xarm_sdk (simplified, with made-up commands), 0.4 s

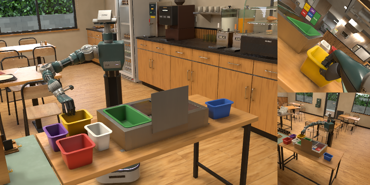R 627 -213 99, 30 24 -92, 71 58 39, 0, tips 16 39 123, 22 53 126, 4 52 124, -12 50 121, -28 51 109. Base. Camera 2302 184 756, -95 1 -31, 3 100 -4
arm.set_servo_cartesian([627.3, -213.3, 99.0, 157.2, 0.2, 129.1])
arm.set_gripper_position(0)
arm.move_thumb(16.3, 38.8, 122.9)
arm.move_index(21.9, 53.4, 125.8)
arm.move_middle(4.1, 51.9, 124.1)
arm.move_ring(-12.0, 49.7, 121.5)
arm.move_little(-28.1, 50.5, 109.0)
base.move(0.0, 0.0, 0.0)

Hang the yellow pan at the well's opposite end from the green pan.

arm.set_servo_cartesian([628.9, -214.7, 186.7, 157.2, 0.1, 128.6])
arm.move_thumb(17.5, 59.3, 114.3)
arm.move_index(19.9, 38.4, 119.5)
arm.move_middle(4.7, 48.6, 122.7)
arm.move_ring(-12.0, 46.8, 120.0)
arm.move_little(-27.2, 48.7, 108.3)
